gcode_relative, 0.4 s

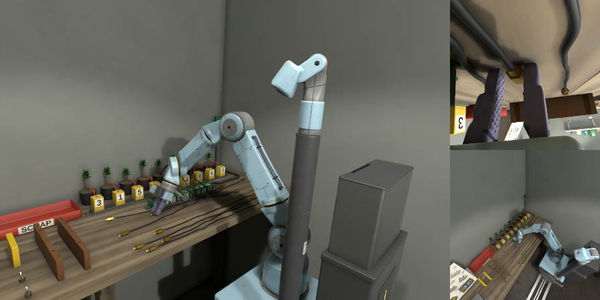R 528 207 15, -3 50 -86, -100 -6 0, 20. Base. Camera -342 725 510, 68 -69 -23, -70 -71 5

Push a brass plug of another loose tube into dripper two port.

G91 G1 X0.0 Y0.0 Z0.0 A0.0 B0.0 C0.0 S0.3
